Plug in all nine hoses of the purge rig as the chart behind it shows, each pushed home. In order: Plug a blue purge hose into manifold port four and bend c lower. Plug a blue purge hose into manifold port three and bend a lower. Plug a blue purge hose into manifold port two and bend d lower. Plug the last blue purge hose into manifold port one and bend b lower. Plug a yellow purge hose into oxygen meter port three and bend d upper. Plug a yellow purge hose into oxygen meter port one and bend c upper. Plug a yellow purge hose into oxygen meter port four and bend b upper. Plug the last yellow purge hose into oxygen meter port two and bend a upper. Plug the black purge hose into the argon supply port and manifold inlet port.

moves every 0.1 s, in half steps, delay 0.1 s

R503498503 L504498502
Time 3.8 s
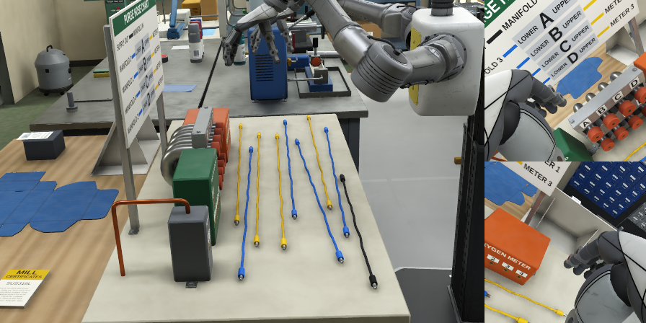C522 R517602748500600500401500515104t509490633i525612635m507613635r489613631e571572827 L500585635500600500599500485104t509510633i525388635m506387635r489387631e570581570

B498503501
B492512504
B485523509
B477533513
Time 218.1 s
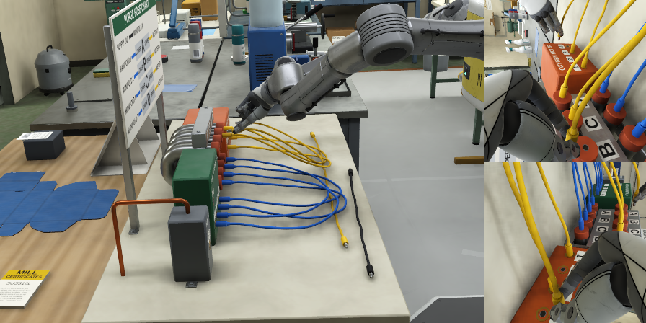C522 R490661741423564505497504400001t516537634i518561636m507549567r489546560e609608787 L487636649426567497500495400000t517461635i517437636m507451568r489453560e570560562

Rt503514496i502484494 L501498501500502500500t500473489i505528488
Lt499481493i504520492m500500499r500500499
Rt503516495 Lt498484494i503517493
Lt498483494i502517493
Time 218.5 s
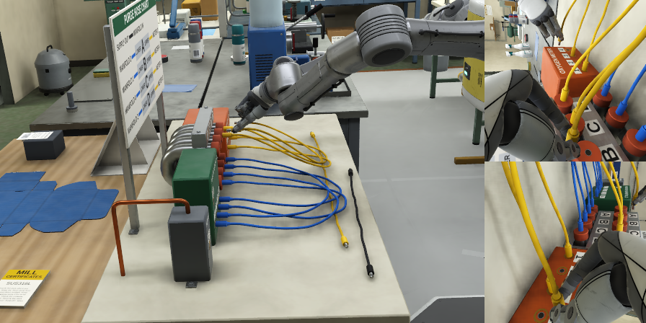C522 R490661740423564504497504400002t516536635i518561636m507549567r489547560e608609786 L487636650426568498498495400001t516462635i519438636m507451567r489453559e569561563

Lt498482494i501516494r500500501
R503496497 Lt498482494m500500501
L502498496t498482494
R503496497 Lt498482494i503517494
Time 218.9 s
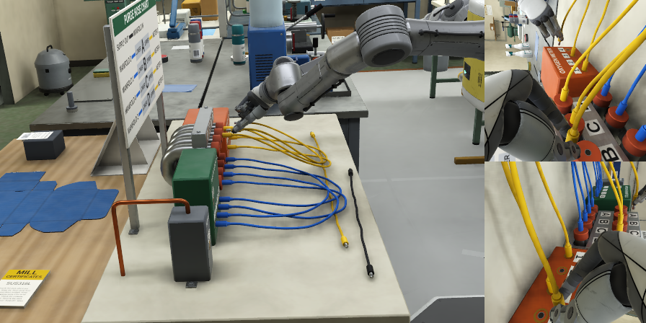C522 R490661740423564505497504400002t516536635i517561636m507549567r489547560e608609786 L486636650426568498498495400002t516462635i517437636m507451567r489453560e569561563

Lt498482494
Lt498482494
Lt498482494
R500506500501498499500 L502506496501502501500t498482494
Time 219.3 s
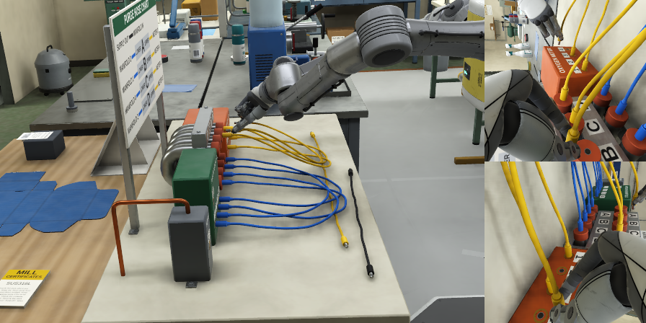C522 R490661740423564505497504400002t516536635i517561636m507549567r489547560e608609786 L486636650426568498498495400002t516462635i518437636m507451568r489453560e569561563

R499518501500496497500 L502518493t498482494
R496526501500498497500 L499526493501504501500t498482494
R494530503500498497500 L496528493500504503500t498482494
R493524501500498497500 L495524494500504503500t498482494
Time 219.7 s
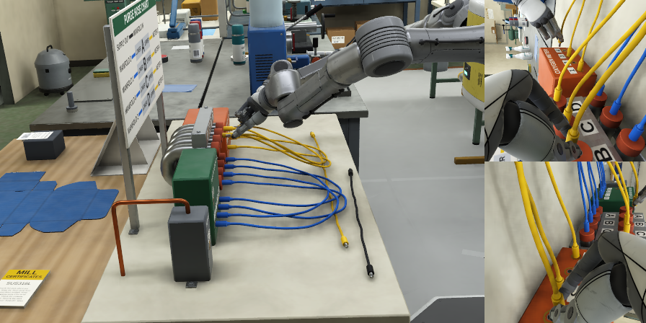C522 R489666741425566503499504400002t516536635i517561636m507549567r489547560e606611784 L486640649426567500496496400002t516462635i518437636m507451568r489453560e569566561

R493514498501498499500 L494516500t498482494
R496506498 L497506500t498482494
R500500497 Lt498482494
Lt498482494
